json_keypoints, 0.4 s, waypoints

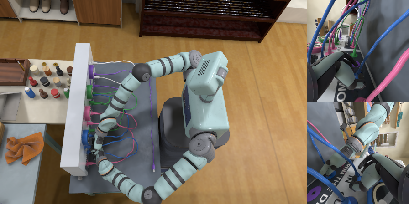R 578 162 167, 57 0 -82, 0 100 0, 14, tips 14 21 91, 14 59 91, 5 36 62. L 579 161 52, 58 -17 -80, 0 98 -21, 15, tips 14 -21 91, 14 -60 91, 6 -37 62. Base. Camera 413 462 1382, -13 -42 -90, -99 4 12
{"right": {"points": [508.8, 161.7, 265.3, 577.5, 144.9, 166.9, 577.5, 179.3, 167.0], "thumb": [13.8, 20.6, 90.9], "index": [14.0, 59.0, 91.3], "middle": [5.5, 36.3, 61.8]}, "left": {"points": [509.9, 181.2, 148.2, 579.0, 178.1, 48.6, 579.1, 143.9, 55.9], "thumb": [14.4, -20.8, 90.6], "index": [14.0, -59.8, 91.3], "middle": [5.6, -36.9, 62.4]}, "base": [0.0, 0.0, 0.000]}

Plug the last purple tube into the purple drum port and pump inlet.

{"right": {"points": [434.1, 112.4, 335.0, 498.8, 82.5, 236.9, 505.3, 116.0, 236.9], "thumb": [14.1, 20.6, 90.3], "index": [14.2, 57.8, 91.2], "middle": [5.5, 36.6, 62.7]}, "left": {"points": [453.1, 252.1, 218.0, 522.1, 248.6, 118.3, 522.2, 215.1, 125.5], "thumb": [14.4, -20.7, 90.3], "index": [14.5, -57.9, 91.6], "middle": [5.6, -37.0, 62.9]}, "base": [-0.2, 0.0, 0.000]}
